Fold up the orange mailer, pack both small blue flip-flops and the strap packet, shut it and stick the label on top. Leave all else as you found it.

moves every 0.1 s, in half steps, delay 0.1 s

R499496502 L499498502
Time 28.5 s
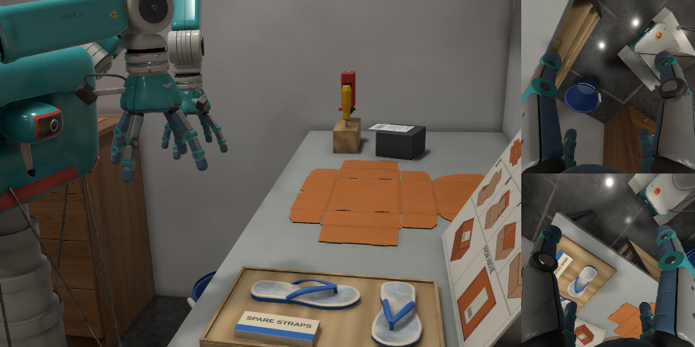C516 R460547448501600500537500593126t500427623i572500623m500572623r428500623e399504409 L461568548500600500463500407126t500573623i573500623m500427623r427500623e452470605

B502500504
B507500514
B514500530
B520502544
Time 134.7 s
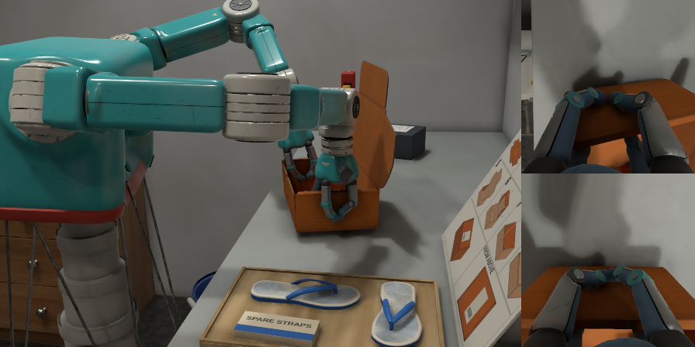C516 R533594504499600500425499566011t500495620i505500621m500520619r480500619e496528442 L523592563523597502565483574010t500511623i512500622m500488623r488500622e487504621

R497496500m501483491r518498490 Li470501477m501534473r535501467
Rm501482491r517498490 L501498498i470501477m501534473r535501467
R500498500m501482491r517498490 Li470501477m501534473r535501467
Rm501482491r517498490 Li470501477m501534473r535501467
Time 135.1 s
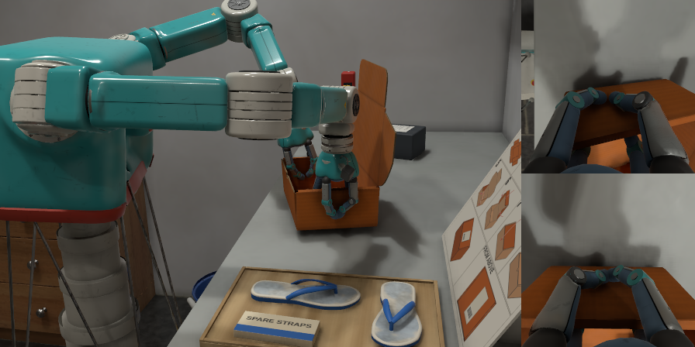C516 R532594506499600499424500565012t500495620i505500621m500520619r480500619e497528444 L522591565523597502565483575010t500511623i512500622m500488623r488500622e486504622

Rm501482491r517498490 Li470501477m501534473r535501467
Rm501482490r517498490 Li470501477m501534473r535501467
Rm501482490r517498490 Li470501477m501534473r535501467
Rm501482490r517498490 Li470501477m501534473r535501467
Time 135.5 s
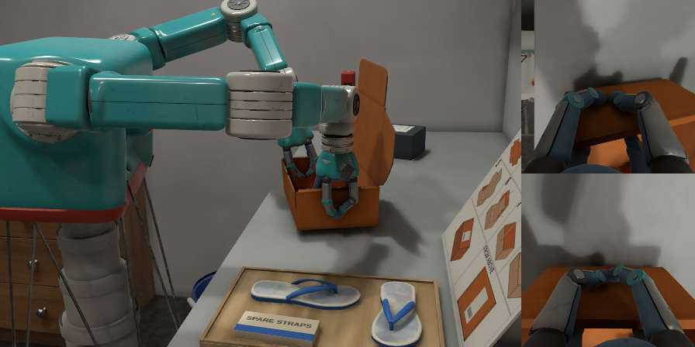C516 R533593506499600499424500565012t500495620i505500621m500520619r480500619e497528444 L522591565523597502564483575010t500511623i512500622m500488623r488500622e486504622

R498500499m501482490r517498490 L497500500i470501477m501534473r535501467 B500500500
R498508499m501482490r517498490 L497508500499502502500i470501477m501534473r535501467
R498514499m501482490r517498490 L497516500500502503500i470501477m501534473r535501467
R496514499501498498500m501482490r517498490 L497516500500502503500i470501477m501534473r535501467
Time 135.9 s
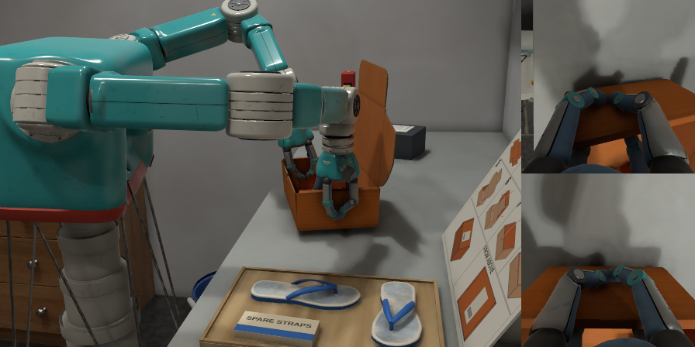C516 R533595506499600499424500565011t500495620i505500621m500520619r480500619e498529444 L523592565523597502565484575010t500511623i512500622m500488623r488500622e486504622

R497510497m501482490r517498490 L497512500500502503500i470502477m501534473r535501467
R498504499m501482490r517498490 Li470502477m501534473r535501467
Rm501482490r517498490 Li470502477m501534473r535501467
Rm501482490r517498490 Li470502477m501534473r535501467
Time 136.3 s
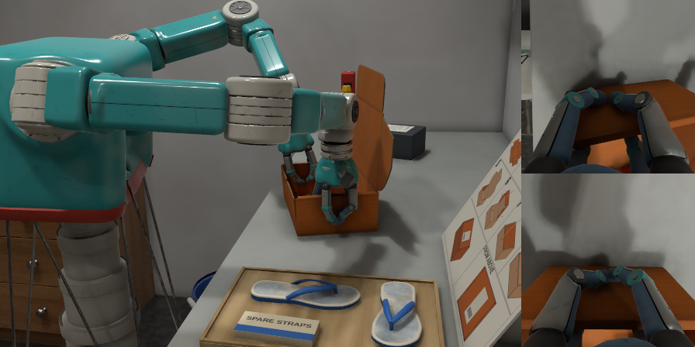C516 R532597506500600500424500565011t500495620i505500621m500520619r480500619e497530443 L522595565521598501565485574010t500511623i512500622m500488623r488500622e487506622

Rm501482490r517498490 Li470502477m501534473r535501467
R498504499500500500500t500510494i482500489m501491496r509499496 Li470502477m501534473r535501467
Rt500501500i499500500m500499500r501500500 Li470502477m501534473r535501467
Rt500499500i501500500m500501500r499500500 Li470502477m501534473r535501467
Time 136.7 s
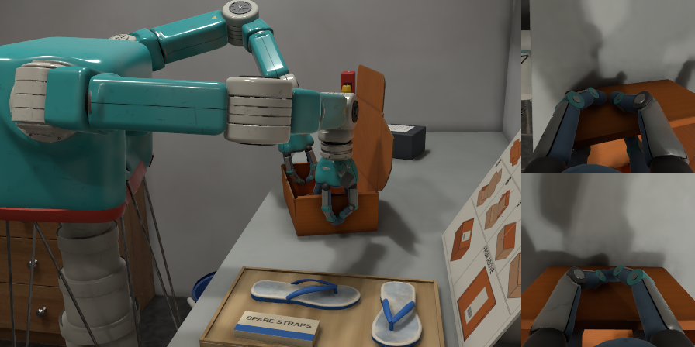C516 R532597506500600500424500565012t500495620i505500621m500520619r480500619e497530443 L522595565522598501565485574010t500511623i512500622m500488623r488500622e487506622

Rt500497499i502500499m500503500r497500500 Li470502477m501534473r535501467
Rt500497499i503500499m500504500r496500500 Li470502477m501534473r535501467
Rt500487501i512500500m500510502r490500502 Li470502477m502534473r535501467
Rt500477503i524500501m500523503r477500503 Li470502477m502534473r535501467
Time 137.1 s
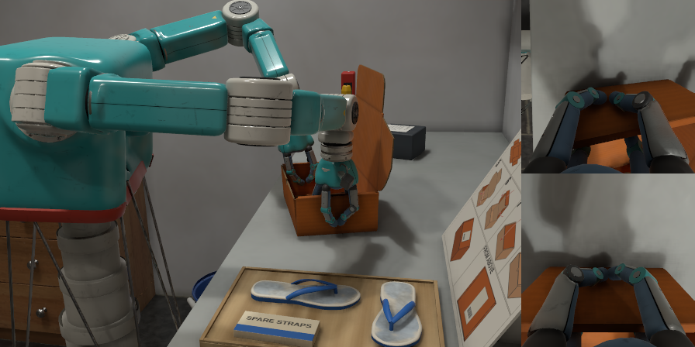C516 R532597506500600500424500565018t500491620i508500622m500523619r477500619e497530443 L522595565521598501565485574010t500511623i512500622m500488623r488500622e487506622

Rt500478503i523500502m500525503r480500503 Li470502477m502534473r535501467
Ri517500501m500514502r488500502 Li470502477m502534473r535501467
Rt500494500m500501500r498500500 Li470502477m502534473r535501467
Rt500497500m500494500r504500500 Li470502477m502534473r535501467
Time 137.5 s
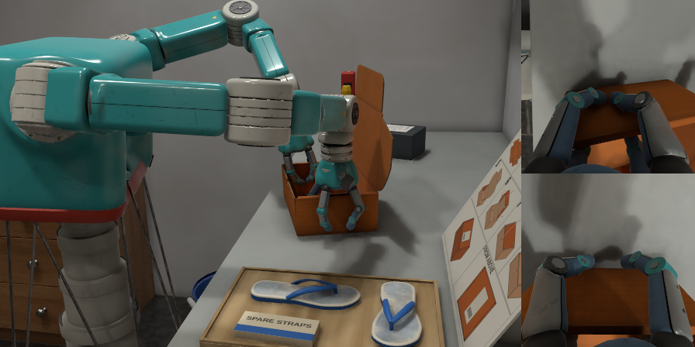C516 R532598506500600500424500565063t500469623i530500623m500545623r458500623e497530443 L522595565521598501565485574010t500511623i512500622m500488623r488500622e487506622

Rm500492500r506500500 L497500500i470502477m502534473r535501467
Rm500493500r507500500 Li470502477m502534473r535501467
Rm500494500 Li470502477m502534473r535501467
R497478500 Lt501477484i470502477m502534473r535501467
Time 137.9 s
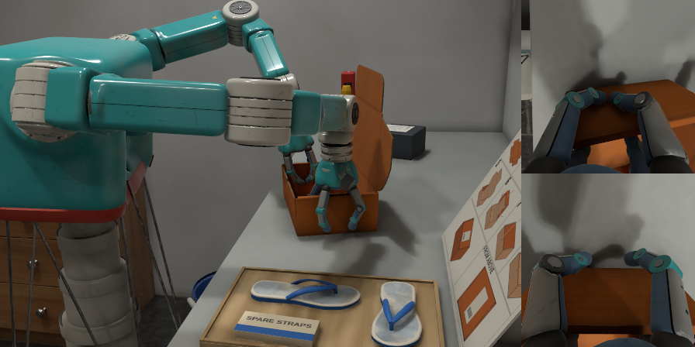C516 R532597506500600500424500565060t500466623i534500623m500539623r462500623e497530443 L522595565521598501565485574010t500511623i512500622m500488623r488500622e487506622

R496444502 Lt501477484i470502477m502534473r535501467
R496422505 Lt501477484i470502477m502534473r535501467
R495418506 Lt501477484i470502477m502534473r535501467
R494434492 Lt501477484i470502477m502534473r535501467
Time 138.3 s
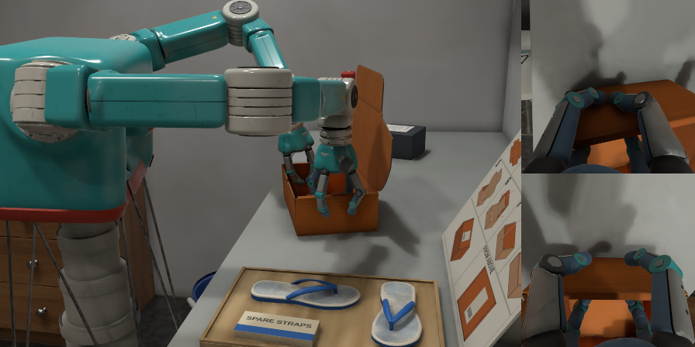C516 R532588506500600500424500565055t500466623i534500623m500535623r465500623e497525442 L522595565521598501565485574010t500511623i512500622m500488623r488500622e487506622

R492464472 Lt501477484i470502477m502534472r535501467
R494494468 Lt501477484i470502477m502534472r535501467
R496514483e498504487 Lt501477484i470502477m502534472r535502467
R498524496e502508501 Lt501477484i470502477m502534472r535502467
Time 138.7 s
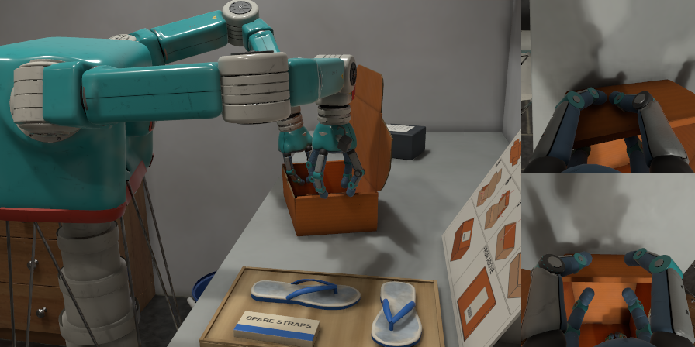C516 R531579502500600500424500565055t500466623i534500623m500535623r465500623e496521438 L522595565521598502565484574010t500511623i512500622m500488623r488500622e487506622

R499526502 Lt501477484i470502477m502534472r535502467
R498524499 Lt501477484i470502477m502534472r535502467
Rr500500501 Lt501477484i470502477m502534472r535502467
R497522497m500499502 Lt501477484i470502477m502534472r535502467
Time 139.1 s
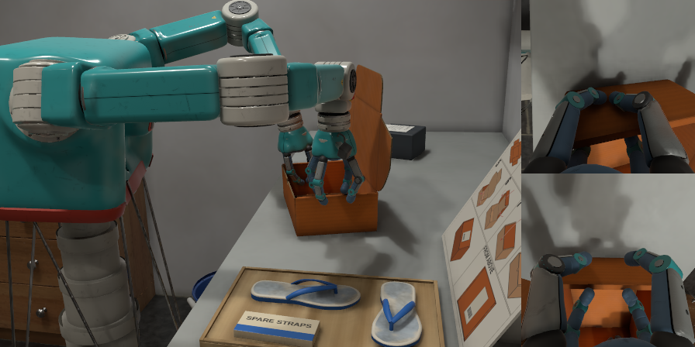C516 R531582502501600501424500565055t500466623i534500623m500535622r466500622e496522437 L522595565522598501565484574010t500511623i512500622m500488623r488500622e487506622

Rr500500502 Lt501477484i470502477m502534472r535502467
Lt501477484i470502477m502534472r535502467
Lt501477484i470502477m502534472r535502467
Rm500499502r499500502 Lt501477484i470502477m502534472r535502467
R498522499 L497500500499500502500t500487493i483501490m501519488r521501486
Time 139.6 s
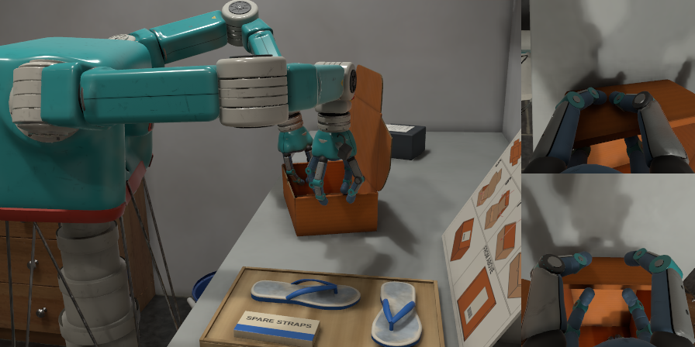C516 R531582502501600502424499565055t500466623i534500623m500535622r466500622e496522437 L522595565522598501565484574010t500511623i512500622m500488623r488500622e487506622

R498520499m500499502r499500502 Lt500499500i499500500m500501500r501500500
R498518499m500499503 Lt500502500i501500500m500499500r499500500
Rr499500502 Lt500503500i503500500m500498500r498500500
R498518499r499500502 L493482499t500503499i504500499m500497499r497500499
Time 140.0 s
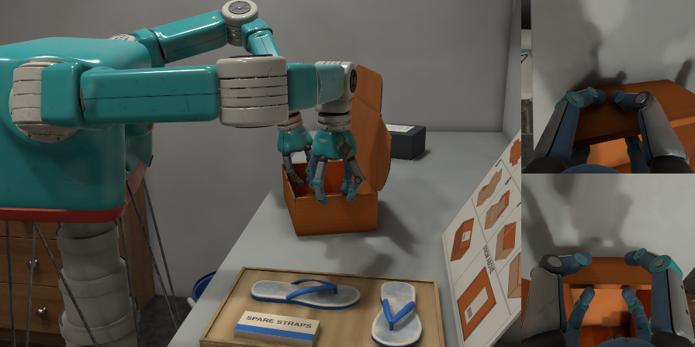C516 R531582502500600502424499565055t500466623i534500623m500534623r466500623e496522437 L522595565522598501565485575014t500513623i513500623m500486624r486500623e487506622

L480448499t500508500i508500500m500491499r492500500
Rr498500502 L476422500501502498500t500518499i518500500m500482499r481500500
L475420507500506497500t500526499i523500501m500474499r475500501
Rm500500501r498500501 L486438522495516490500t500526500i526500501m500474500r473500501e462458544
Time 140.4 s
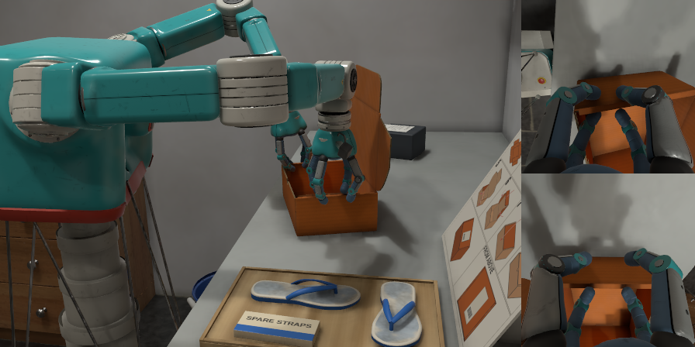C516 R531582502500600502424499565054t500466623i534500623m500534624r466500624e496522437 L518583565522597501566484574037t500526623i524500623m500475623r475500623e484501625

L501458541491530479500t500516500m500482500r483500500
L511472555488540474500
L514478563487544470500i505500499
Rm500500501 L516480564485544468500m500499500
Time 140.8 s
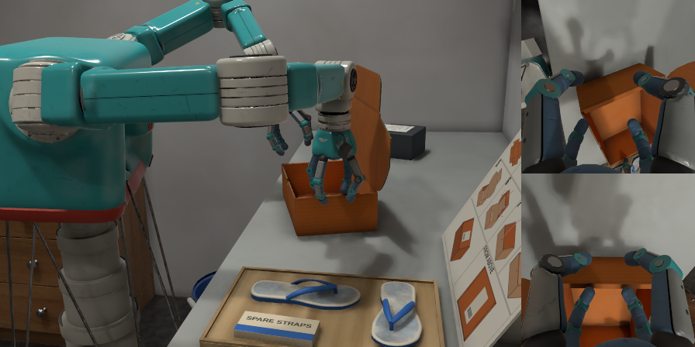C516 R531582502500600502424499565054t500466623i534500623m500534624r466500624e496522437 L518575574536592487579477557079t500546623i545500624m500454623r454500623e474495639

Rm500500501r497500500 L516480564487544470500
Rm500501500 L520480560488542468500
Rm500501500 L523482552485540468500
Rm500500501 L538484536485530468500
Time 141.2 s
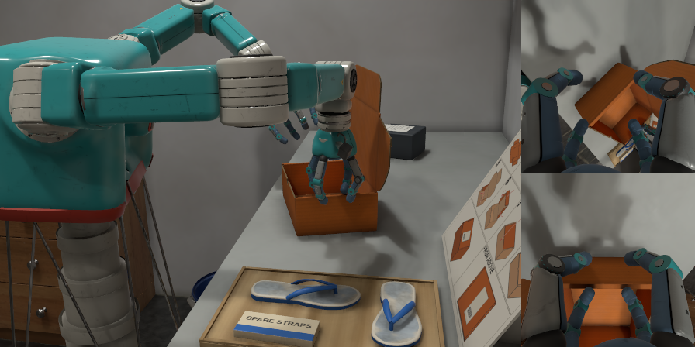C516 R531582502500600502424499565055t500466623i534500623m500534623r466500623e496522437 L522570588549579464586462533080t500546623i547500623m500453623r454500623e456499657

Rm500500501 L560486510484514467500
Rm500500501 L570492484484502473500
L564496466488496484500
L557498459494494492500
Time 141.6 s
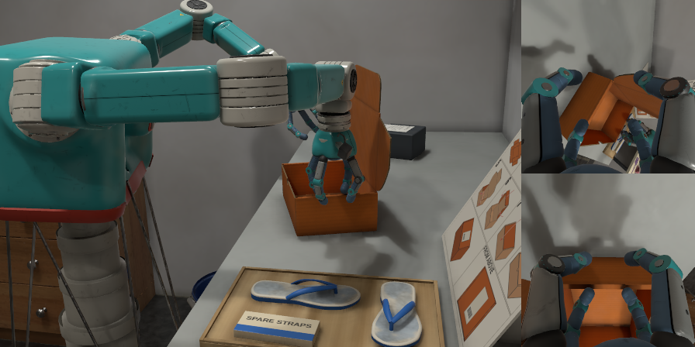C516 R531582502500600502424499565055t500466623i534500623m500534623r466500623e496522437 L533568589559564451580448529080t500546623i547500623m500453623r454500623e454504660

Rr497500502 L548500457
L540500458500494500500
L531500458500488500500
L517500462501474498500
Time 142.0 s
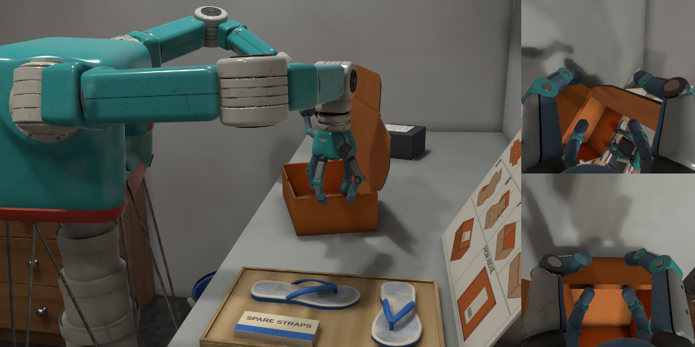C516 R531582502500600502424499565055t500466623i534500623m500534623r466500623e496522437 L545568578564561453577446535080t500546623i547500623m500453623r454500623e464509654

L502500467503458500500
L491496471503448500500
L485496471503444500500e549518450
Rm500500502 L486498464503454500500
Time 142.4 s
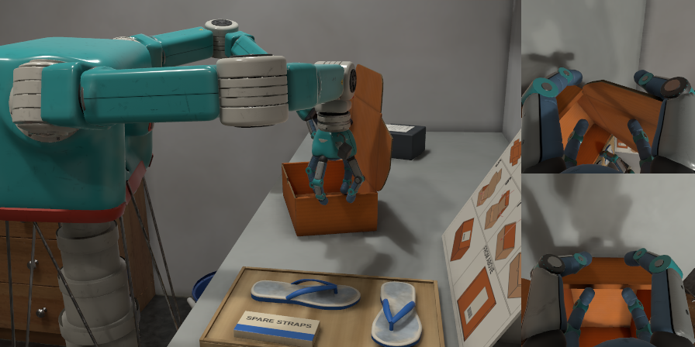C516 R531582502501600502424499565055t500466623i534500623m500534623r466500623e496522437 L546568573574561472565445553080t500547623i547500623m500453623r454500623e472517648

Rr496500502 L492498451503472500500t500499501
L488500444502488501500t500498501
Rm500502502 L472500449502500501500t500497501
Rr501500500 L463500454502508501500t500497500
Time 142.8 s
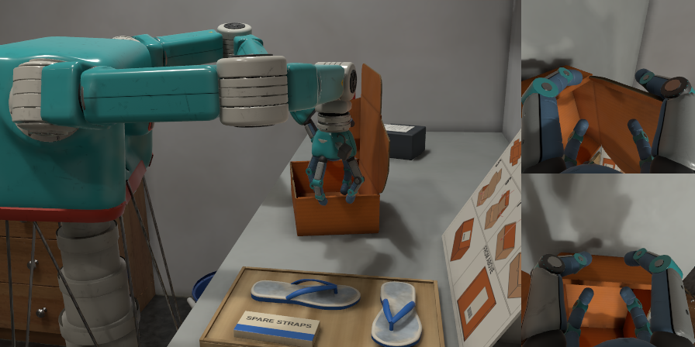C516 R531582502500600501424499564051t500466623i534500623m500531622r463500625e496522437 L542567563579561491550445567082t500549623i547500623m500453623r454500623e481520637

Rm500506503r503500499 L462500456502512501500t500497500
L472498465502510501500
Rm500508503r502500499 Lt500496500
Rm500509504 L489500509500508500500
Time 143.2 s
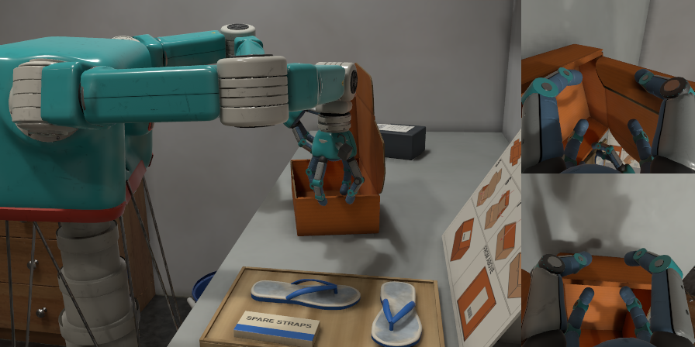C516 R530582501499600501423499564050t500466623i534500623m500530622r465500624e496522437 L536567556578561487553445564081t500548623i547500623m500453623r454500623e484520633

Rm500510504 L474500539500516500500
R500504500m500510504 L464498559500520503500t500496500
R498484499m500510504 L459498565500516506500
R498466499m500510503 L456500565501504511500
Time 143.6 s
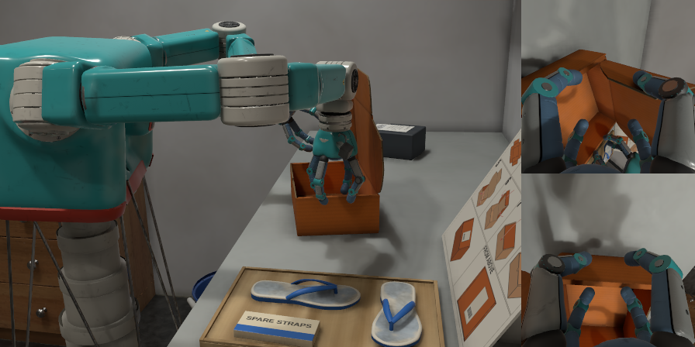C516 R531582501499600501424499565054t500466623i534500623m500534624r466500623e496522437 L530567564576562478561446558078t500545623i547500623m500453623r454500623e477519642

R499450502m500502500 L452500567503488518500
R497458500m500496498 L451500566504476522500t500502500
Rm500494498 L449504564506468527500
R500494500 L448506566506466529500
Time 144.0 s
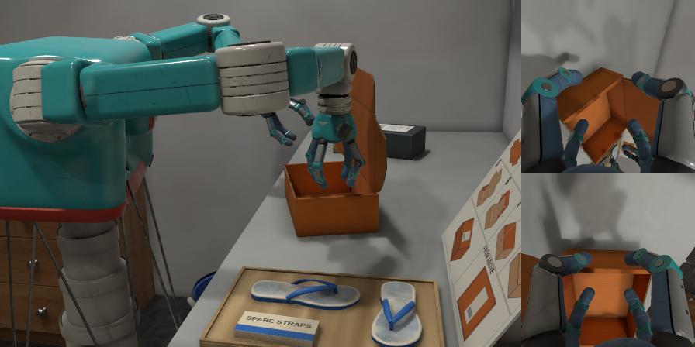C516 R531574501500600500424500565058t500466623i534500623m500538625r466500623e496518437 L520568579568572488561453564078t500545623i547500623m500453623r454500623e466513653

L449504567506464529500
Rm500499499 L460502552504472522500
L480498523502488510500
hold
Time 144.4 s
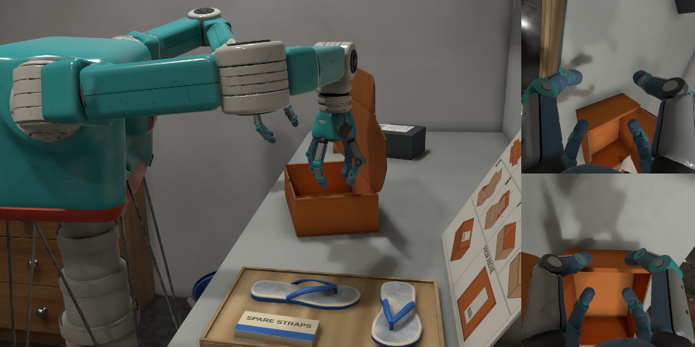C516 R531574502500600500424500565055t500466623i534500623m500535623r466500623e496518438 L510570592555584504554462575079t500546623i547500623m500453623r454500623e460509657

hold
hold
hold
R476492466500480500500t500496500i504500500m500504500r496500500
R454484434500460500500t500488500i513500500m500512500r487500500
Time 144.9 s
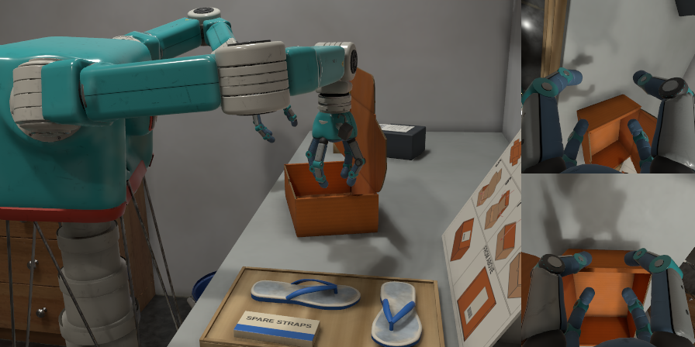C516 R531574502500600500424500565055t500466623i534500623m500534623r466500623e496518438 L510570591554584504554462575079t500546623i547500623m500453623r454500623e460509657

R448480420502452501500t500483500i517500500m500517500r483500500
R449482424502452501500e462484419 L497498500
R454486425499452502500
R456488422499452502500
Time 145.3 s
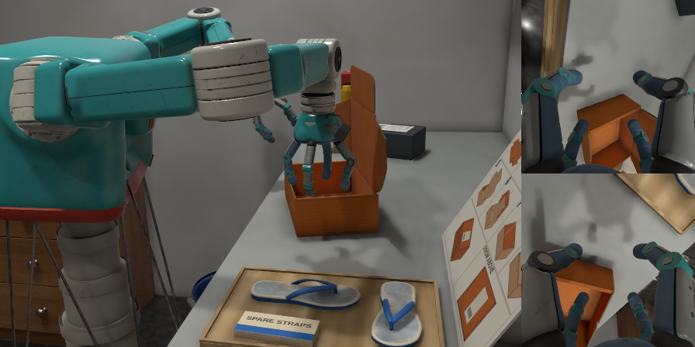C516 R521570486500600501407500536084t500451623i548500623m500548623r452500624e489515420 L510570592554584504554462575079t500546623i547500623m500453623r454500623e460509657

R461490423502452501500i502500500
R468494424502452501500
R474498427502452501500
R478500425500450500500
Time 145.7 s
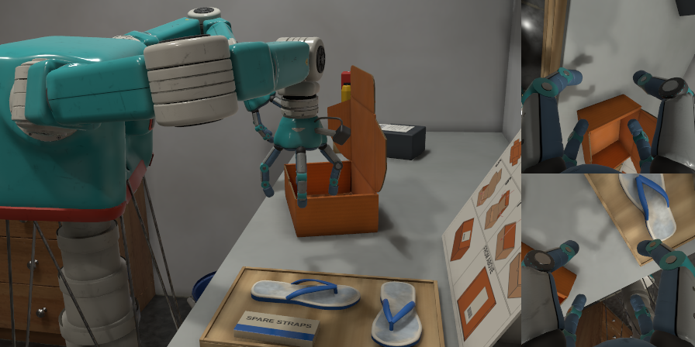C516 R513569469500600500400500500089t500448623i551500623m500552623r449500623e478514404 L510570591554584504554462575079t500546623i547500623m500453623r454500623e460509657

R483504425500452500500
R488508426500452500500
R488508426500452500500
R488508431500454500500
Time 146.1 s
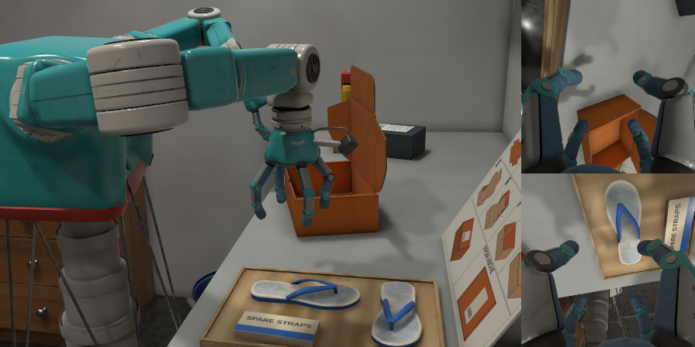C516 R509570452500600500407500463090t500448623i552500623m500552623r449500623e466513393 L510570591554584504554462575079t500546623i547500623m500453623r454500623e460509657

R491504458500472500500
hold
R500498500
hold
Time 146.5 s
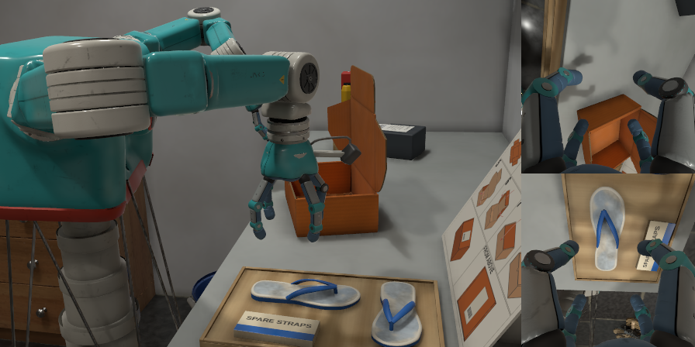C516 R508572442500600500417500444090t500448623i552500623m500552623r449500623e459513389 L510570591554584504554462575079t500546623i547500623m500453623r454500623e460509657

R500502500t500496500i504500500m500504500r496500500
R499526502500502500500t500492500i508500500m500508500r491500500
R497552503500506500500e507512504
R497562503500508500500e510518504 Le500494497
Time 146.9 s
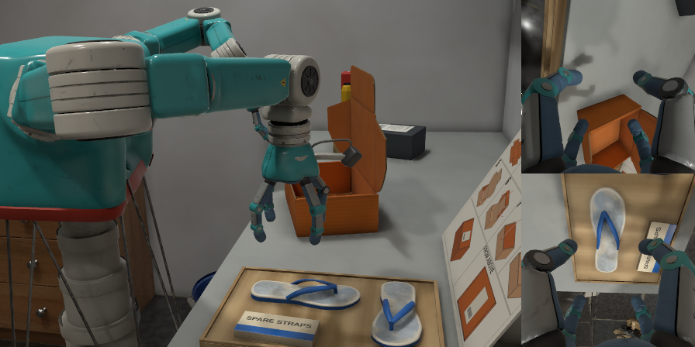C516 R508573443501600500417501445093t500447623i553500623m500553623r447500624e459514389 L510570592554584504554462575079t500546623i547500623m500453623r454500623e460509657

R497560503500506500500
R496556502500504500500
R496552502500504500500
R499544502
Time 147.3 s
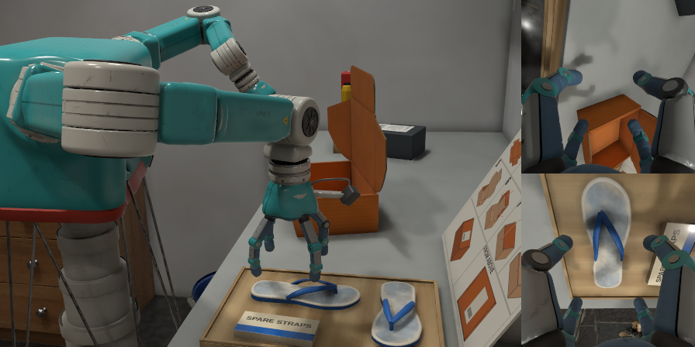C516 R508588443500600500414500449105t500441623i559500623m500559623r440500624e461519390 L510570591555584504554462575079t500546623i547500623m500453623r454500623e460508657

R500538500
R498534499
R497532500
R497518500
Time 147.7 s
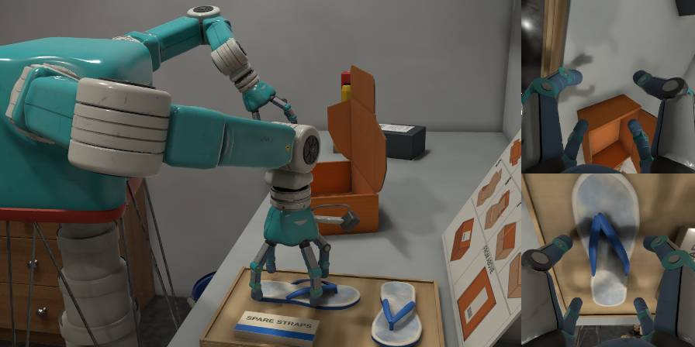C516 R508598444500600500414500450105t500441623i559500623m500559623r440500624e463523390 L510570591554584504554462575079t500546623i547500623m500453623r454500623e460508657

R500504500
R500502500500500500500
hold
Rt500505500i496500500m500495500r504500500
R497500500t500506500i495500500
Rm500495500r505500500
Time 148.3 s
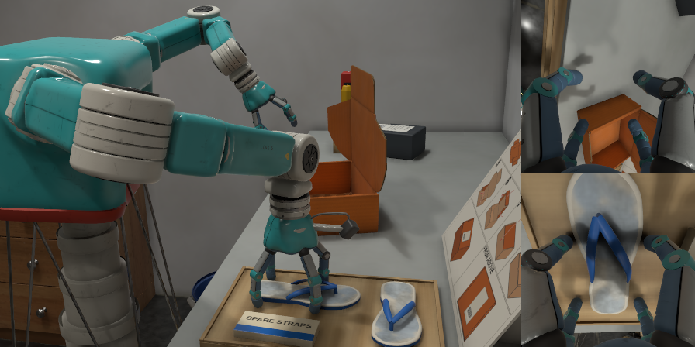C516 R508600444500600500413500450104t500441623i559500623m500559623r440500623e463524390 L510570592555584504554462575079t500546623i547500623m500453623r454500623e460508657

R498498499i494500500m500495500r505500500
Ri494500500m500495500r505500500
Ri494500500m500495500r505500500
Rt500502500i494500500m500495500r505500500
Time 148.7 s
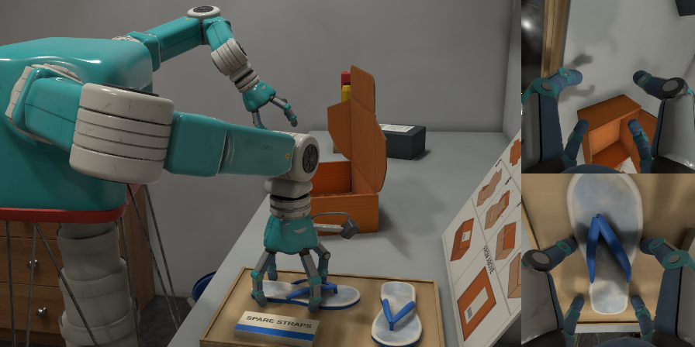C516 R508600444500600500413501450092t500446623i553500623m500551623r446500623e463524390 L510570591554584504554462575079t500546623i547500623m500453623r454500623e460508657

Rt500503500i494500500m500495500r505500500
Rt500504500i494500501m500495500r505500500
Rt500504500i494500501m500495500r506500500
Rt500504500i494500500m500495500r506500500
Rt500504500i499500500m500495500r505500500
Rt500504500m500495500r505500500
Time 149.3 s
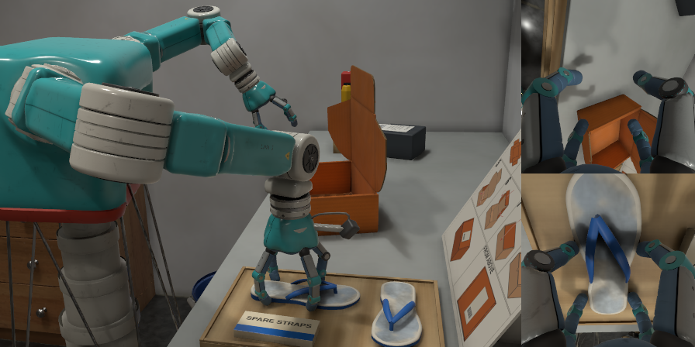C516 R508600443500600500413500450081t500450623i549500623m500544623r454500623e463524390 L510570591554584504554462575079t500546623i547500623m500453623r454500623e460508657

Rt500499500m500499500r505500500
Rr505500500
Rt500505500i492500500m500493499r507500500
R500496500t500516498i478500497m500479495r520500496
R499478502t500525496i465500492m500467490r532500491
R499454502t500524495i466500491m500467489r534500489
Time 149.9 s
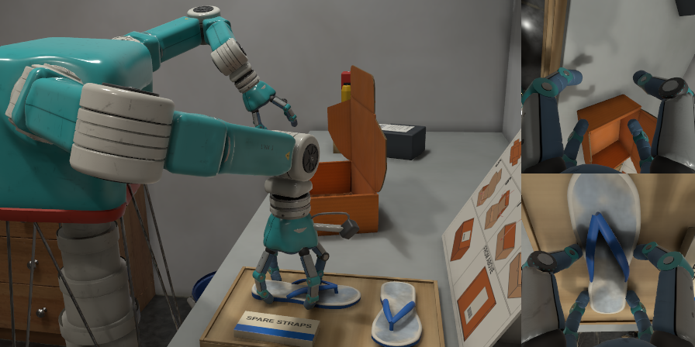C516 R508600444500600500413500450073t500454623i545500623m500540623r458500623e463524390 L510570591554584504554462575079t500546623i547500623m500453623r454500623e460508657

R500434500t500519496i473500492r530500490
R500424500t500513496m500475490
R500416506500504500500i485500495m500479491
R502416515500506500500t500510497i487500496m500481492r522500492
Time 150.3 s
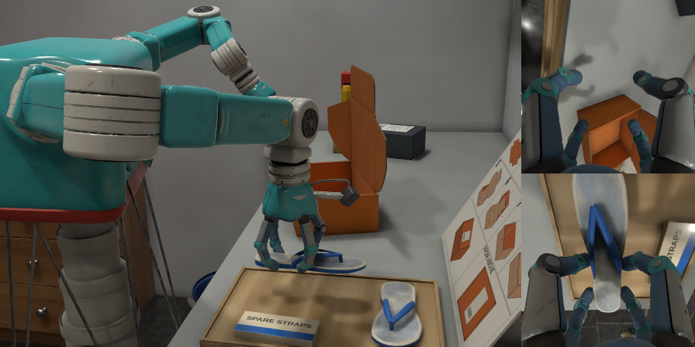C516 R508585444500600500413500450047t500467621i527500620m500528621r469500621e461519389 L510570591554584504554462575079t500546623i547500623m500453623r454500623e460508657

R504432535501512498500e517476514
R507452556503520497500e533482526
R511468573504528495500
R514480584504532495500
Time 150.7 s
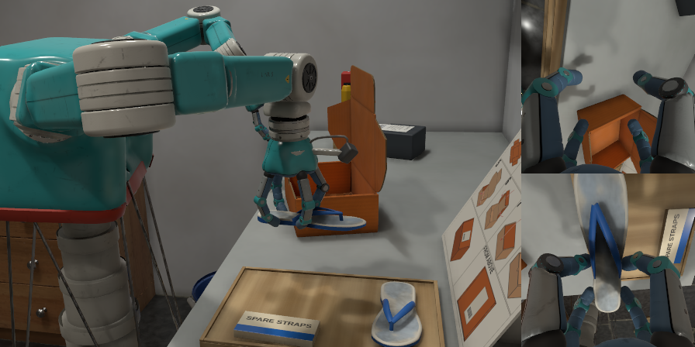C516 R509572453502600501408502461046t500468621i527500620m500528620r469500621e465513392 L510570591554584504554462575079t500546623i547500623m500453623r454500623e460508657

R515486590504534495500
R515488593504534493500
R516490588504534493500
R517492587505534494500r521499492
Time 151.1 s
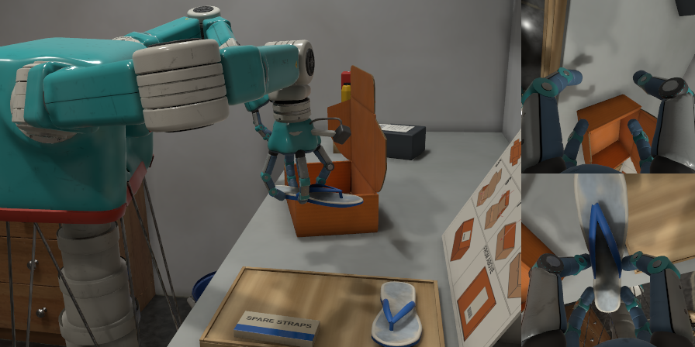C516 R513569473507600504401507486046t500468621i527500620m500528620r469500621e477515403 L510570591554584504554462575079t500546623i547500623m500453623r454500623e460508657

R521492585504534493500m499481493r521499492
R525494580504534493500m499481493r521499492
R528496577504534493500i487499496m499481493r521499492e537494570
R531498574505534494500i487499495m499481492e533494571
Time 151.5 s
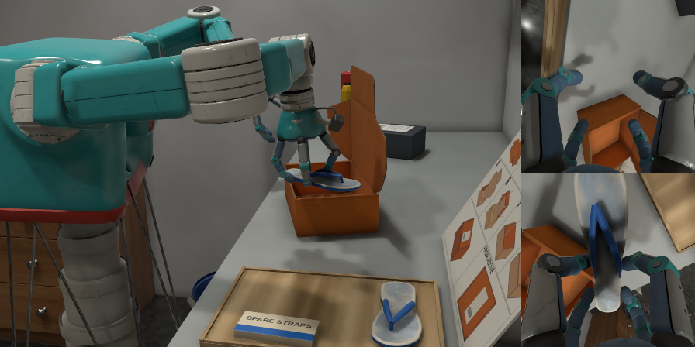C516 R518569491512599505401512512046t500468621i527500620m500528621r469500621e488516418 L510570592554584504554462575079t500546623i547500623m500453623r454500623e460508657

R535498573505534494500i487499495m499481492r521499492e529500570
R537500570504534493500i487499495m499481492r521499492e526510570
R541500565504534493500i487499495m499481492r521499492e522508572
R543502566504534493500i487499495m499481492r521499491e518506574
